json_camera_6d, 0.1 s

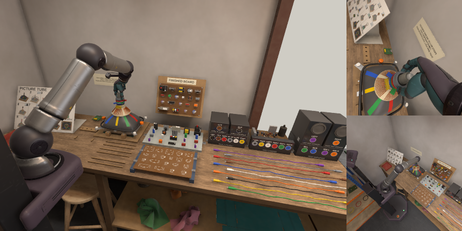R -349 -124 1188, -3 89 45, -61 -37 69, 42, tips 14 17 124, 24 74 125, 6 75 125, -10 40 58, -21 40 53. Base. Camera 708, 3 -89 -46
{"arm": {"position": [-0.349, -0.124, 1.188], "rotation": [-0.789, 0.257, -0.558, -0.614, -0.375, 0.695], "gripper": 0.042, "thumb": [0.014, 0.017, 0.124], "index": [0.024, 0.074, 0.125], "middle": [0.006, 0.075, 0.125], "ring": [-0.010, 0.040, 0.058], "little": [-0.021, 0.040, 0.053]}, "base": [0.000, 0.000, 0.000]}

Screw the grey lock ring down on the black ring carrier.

{"arm": {"position": [-0.348, -0.123, 1.188], "rotation": [-0.998, 0.001, -0.070, -0.063, -0.460, 0.886], "gripper": 0.028, "thumb": [0.016, 0.040, 0.119], "index": [0.022, 0.062, 0.123], "middle": [0.006, 0.062, 0.121], "ring": [-0.010, 0.041, 0.058], "little": [-0.021, 0.041, 0.052]}, "base": [0.000, 0.000, 0.000]}
